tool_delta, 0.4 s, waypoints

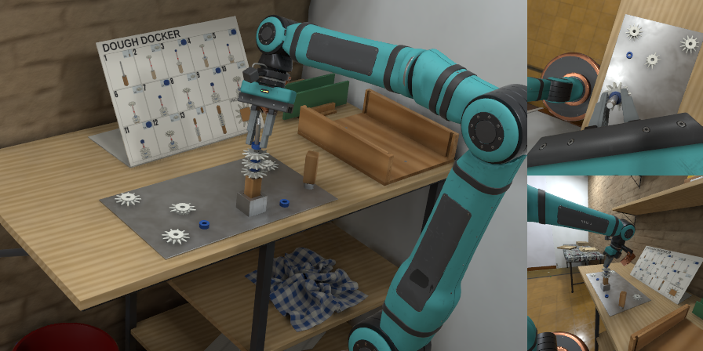R 54 826 1677, -15 91 -38, -93 0 37, 21. Camera 1820, 4 48 88, 100 -8 0

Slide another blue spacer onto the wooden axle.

R497500508500500500513
